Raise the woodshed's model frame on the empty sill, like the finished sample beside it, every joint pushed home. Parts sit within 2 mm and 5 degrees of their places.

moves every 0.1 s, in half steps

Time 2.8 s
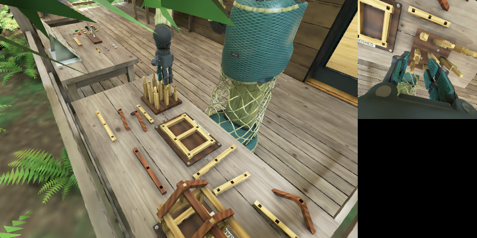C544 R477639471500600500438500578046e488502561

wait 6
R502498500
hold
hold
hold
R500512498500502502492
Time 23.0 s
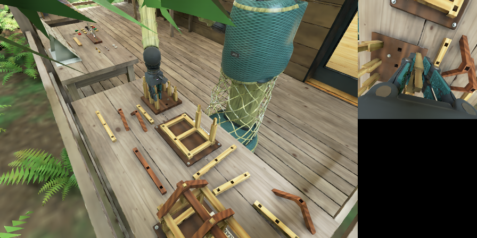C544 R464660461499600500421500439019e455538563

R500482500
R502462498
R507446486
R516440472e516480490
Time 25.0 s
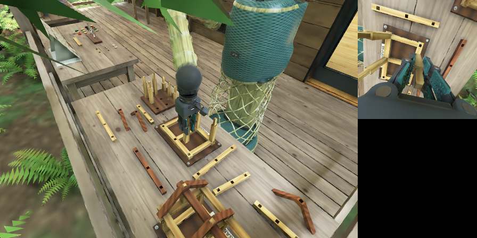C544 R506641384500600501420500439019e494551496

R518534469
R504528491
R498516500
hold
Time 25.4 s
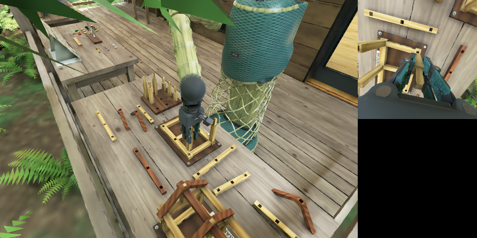C544 R509648378499600500420500440019e497555492

hold
hold
hold
hold
hold
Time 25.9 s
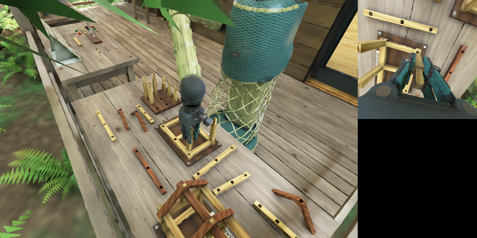C544 R510648378499600500420500440019e497555492

R500506500495500495500
R498514502490500492500
R497518503
R498520502
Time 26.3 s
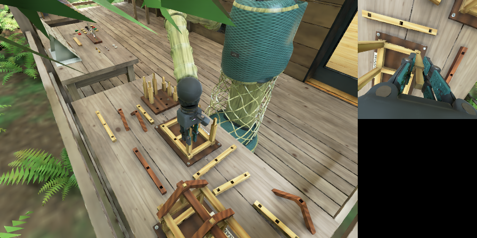C544 R509651378503600496420500440019e494556494

R504524499
R502526500e495516497
R500524500
R500524502
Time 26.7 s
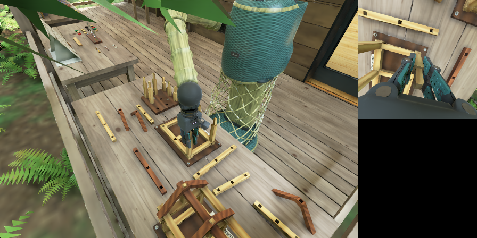C544 R509655378503600496420500440019e493559493

R500524500
R500520500
hold
hold
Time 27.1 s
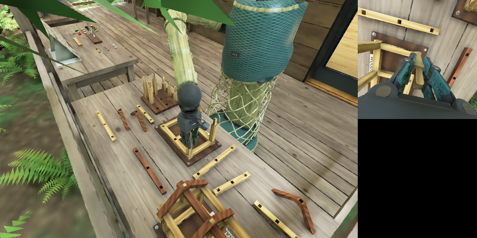C544 R509657378503600495420500440019e493560493

R500508500500498500519
R500502500
hold
hold
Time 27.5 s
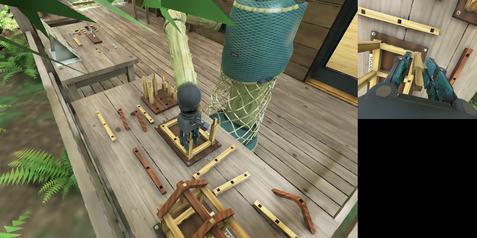C544 R509657378503600495420500439038e493559493

hold
hold
hold
hold
R500482500
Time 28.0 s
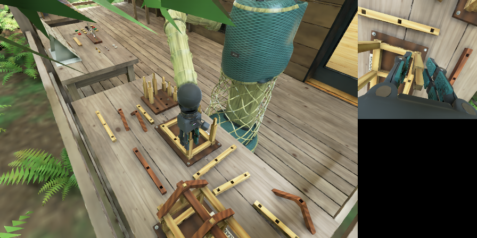C544 R509657378503600495420500439038e493559493

R500460500
R500430502e503468512
R499410504502500502500e504462518
R489410517
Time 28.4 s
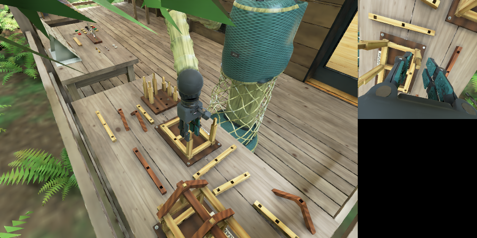C544 R509643378503600496420499439038e494553496

R481426535
R467448563
R453464582e449452575
R445482594502500500500e440460583
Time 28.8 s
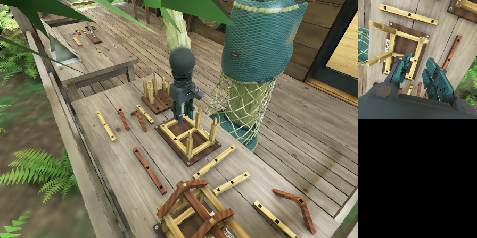C544 R501631393502600496420499440038e487542508

R443494596e444466582
R445500596502500502500e447470585
R446500598e451476585
R444502598e453478586
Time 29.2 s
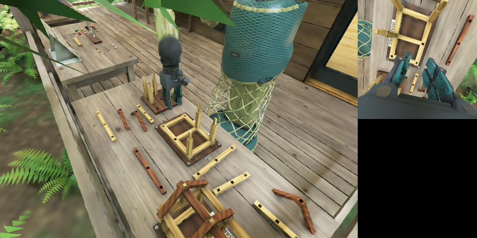C544 R489630414501600497420499440038e475535527

R444502598504500499500e455482586
R446502598e459484585
R443500596502500502500e462486588
R445500596e466490589
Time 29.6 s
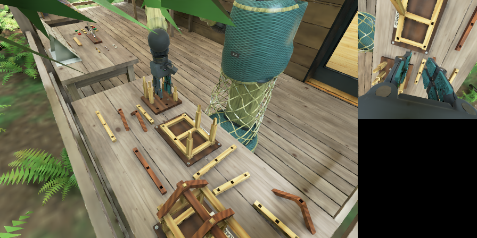C544 R477631435501600498420499440038e466531546

R445500596502500502500e469494591
R443502596e471496590
R443500596e473498592
R445504596e475502592
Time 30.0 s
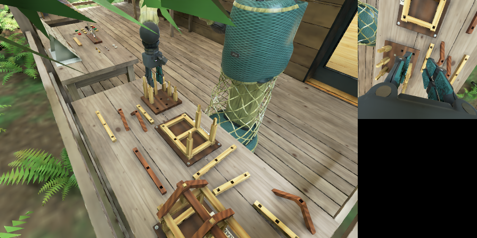C544 R466631453501600498420499440038e460530567

R447508596504500501500e479508589
R453522584e479514574
R459540566e481520555
R476566540e482524520
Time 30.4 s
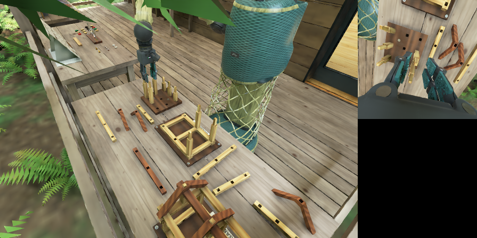C544 R455637473501600499420500440038e455533584

R490586519e483530489
R499592504502500502500e484530473
R500584500e485530470
R502560498e491522477
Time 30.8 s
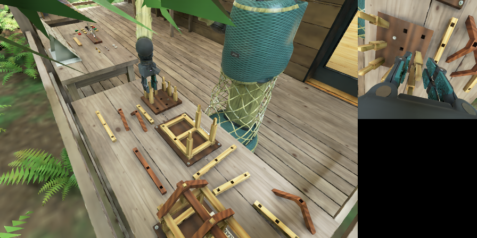C544 R455654474500600501420501440038e451539580

R502538500e495514487
R502516500e497506495
Re498502500
R500498500
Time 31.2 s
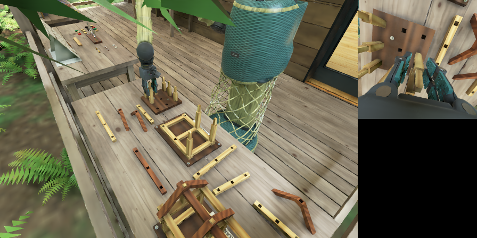C544 R455659474500600500420500440038e451541578

hold
R500498500500500500472
hold
hold
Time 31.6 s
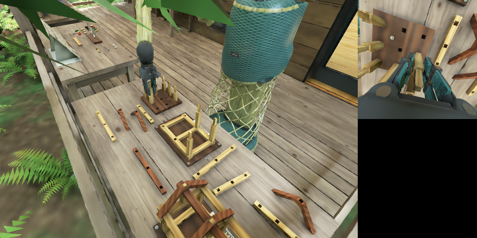C544 R455659474500600500420500440019e451541578

hold
hold
hold
R502482500
R502464498
